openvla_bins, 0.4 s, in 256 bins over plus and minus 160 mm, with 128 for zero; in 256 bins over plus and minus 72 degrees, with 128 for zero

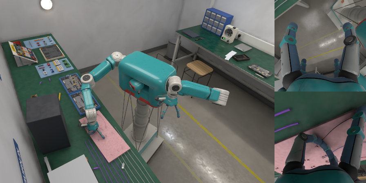R -324 307 1376, -7 74 67, 50 -55 67, 0, tips 0 -4 110, 93 0 112, 0 6 110, -94 0 110. L 192 117 1150, -7 74 67, -80 -44 41, 126, tips 0 73 123, 73 0 123, 0 -73 123, -73 0 123. Base. Camera 1181, 7 -74 -67

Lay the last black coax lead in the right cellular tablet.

128 125 126 128 128 128 0 128 129 128 125 128 130 128 128 128 133 128 132 128 128 128 128 128 128 255 128 128 128 128 128 128 128 128 128 128 128 128 128 128 128
